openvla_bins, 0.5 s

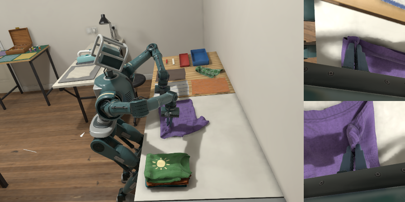R 110 150 1506, -2 85 53, -100 -5 3, 6. L 73 -2 1781, -4 85 52, 100 6 -2, 4. Base. Camera 950, -14 -85 -51

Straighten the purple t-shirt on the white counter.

125 129 129 128 133 121 17 130 128 129 126 132 122 14 128 128 128
